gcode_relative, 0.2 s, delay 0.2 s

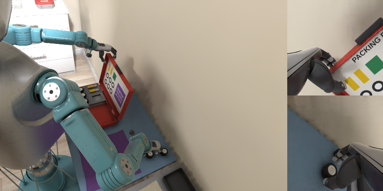R 238 -575 35, 0 0 -100, 65 -76 0, 54, tips 15 12 124, 21 81 126, 4 81 125. L 602 -125 265, 23 -20 -95, -71 64 -31, 50, tips 15 -14 124, 21 -79 125, 4 -80 125. Base. Camera -271 -560 986, 68 13 -72, 34 -93 16

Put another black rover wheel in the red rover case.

T1 G91 G1 X0.0 Y0.0 Z-0.8 A0.0 B0.0 C0.0 S39.0
T1 M100 (thumb) 0.1 2.7 0.0
T1 M100 (index) 0.0 -3.6 0.0
T1 M100 (middle) 0.0 -3.2 0.0
T2 G91 G1 X0.0 Y0.0 Z0.0 A0.0 B0.0 C0.0 S50.7
